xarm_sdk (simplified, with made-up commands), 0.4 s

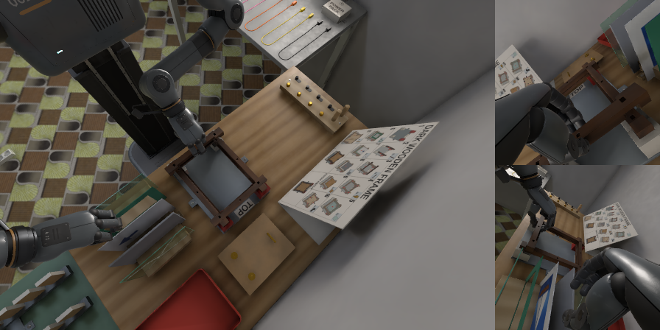R 455 -258 245, 0 1 -100, 34 94 1, 31, tips 17 23 123, 26 70 125, 6 70 124, -13 40 67. L 372 38 101, 11 0 -99, -99 1 -11, 12, tips 16 -32 124, 25 -61 125, 6 -61 125, -13 -42 57. Base. Camera 697 -61 805, -23 26 -94, 67 74 4
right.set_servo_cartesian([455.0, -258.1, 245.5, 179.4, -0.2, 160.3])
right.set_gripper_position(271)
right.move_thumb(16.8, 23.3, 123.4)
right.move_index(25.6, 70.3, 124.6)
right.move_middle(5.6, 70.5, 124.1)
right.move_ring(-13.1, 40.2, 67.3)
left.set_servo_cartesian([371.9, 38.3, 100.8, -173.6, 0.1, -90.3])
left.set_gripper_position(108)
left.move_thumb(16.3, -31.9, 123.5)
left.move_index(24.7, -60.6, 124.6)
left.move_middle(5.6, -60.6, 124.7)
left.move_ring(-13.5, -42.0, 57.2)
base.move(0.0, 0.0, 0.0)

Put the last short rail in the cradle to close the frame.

right.set_servo_cartesian([455.3, -257.7, 245.3, 179.4, -0.2, 160.3])
right.set_gripper_position(268)
right.move_thumb(16.9, 24.0, 123.5)
right.move_index(25.6, 70.9, 124.8)
right.move_ring(-13.1, 40.3, 67.5)
left.set_servo_cartesian([372.4, 39.4, 95.5, -173.8, 0.0, -90.4])
left.set_gripper_position(4)
left.move_thumb(19.8, -58.6, 112.8)
left.move_index(23.8, -47.0, 119.9)
left.move_middle(5.6, -47.9, 118.8)
left.move_ring(-13.2, -41.2, 57.6)
base.move(0.1, 0.0, 0.0)
